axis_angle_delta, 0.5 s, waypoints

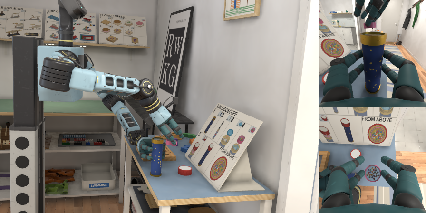R 500 -348 184, 60 10 -79, 17 -99 0, 35, tips 19 -25 131, 19 26 131, -19 27 132, -19 -27 131. L 448 -255 90, 31 -95 -4, -95 -31 0, 35, tips 19 26 130, 19 -25 131, -19 -25 130, -19 26 131. Camera 280 -1559 501, 13 98 -17, 99 -12 5

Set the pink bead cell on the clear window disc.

right position: -4.5 9.3 2.0; rotation: -0.08 0.50 0.86 9.0; gripper: 3.5; thumb: 0.0 0.0 0.0; index: 0.0 0.0 0.0; middle: 0.0 -0.6 -0.2; ring: 0.0 0.7 -0.1
left position: 0.0 0.0 -0.1; gripper: 2.0; thumb: 0.0 -2.1 -0.7; index: 0.0 3.4 -1.6; middle: 0.0 3.4 -1.6; ring: 0.0 -3.5 -1.6
